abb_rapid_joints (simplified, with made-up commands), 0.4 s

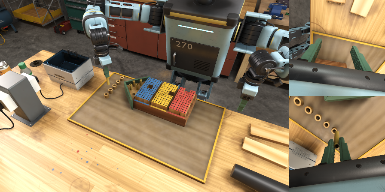R joints 126 65 -109 111 -81 87 -99, 427 -347 186, 0 0 -100, 60 80 0, 13. L joints 121 70 -100 132 98 -90 -28, 335 296 186, 0 -1 -100, 100 0 0, 70. Torso joints 490. Base. Camera 1028 187 800, -63 -33 -71, -45 89 -2
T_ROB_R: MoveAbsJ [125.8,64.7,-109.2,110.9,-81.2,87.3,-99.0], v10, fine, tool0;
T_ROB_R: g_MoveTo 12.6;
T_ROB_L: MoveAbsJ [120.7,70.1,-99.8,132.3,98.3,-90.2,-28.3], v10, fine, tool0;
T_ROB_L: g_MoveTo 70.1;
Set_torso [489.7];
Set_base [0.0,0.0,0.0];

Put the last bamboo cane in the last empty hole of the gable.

T_ROB_R: MoveAbsJ [125.2,54.2,-107.4,119.9,-79.2,83.9,-80.1], v300, fine, tool0;
T_ROB_R: g_MoveTo 0.0;
T_ROB_L: MoveAbsJ [120.7,70.0,-99.8,132.3,98.3,-90.1,-28.3], v10, fine, tool0;
